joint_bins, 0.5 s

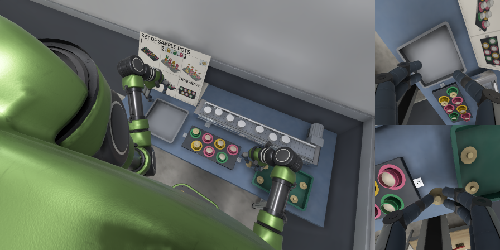R joints -8 -8 104 38 -87 103, 412 -110 81, 0 -1 -100, -8 -100 1, 15, tips 0 -15 144, 12 16 146, -12 17 146. L joints 40 1 115 36 -96 125, 426 431 203, -1 0 -100, 91 -42 0, 53, tips 0 35 145, 12 -34 147, -12 -35 146. Torso joints 824. Base. Camera 84 34 928, 36 23 -91, 55 -84 0

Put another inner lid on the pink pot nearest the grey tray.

65 156 101 112 164 180 1 128 128 128 128 128 128 128 128 128 128 128 128 128 128 128 108 128 128 128 128 128 128 128 128 128 128 128 128 128
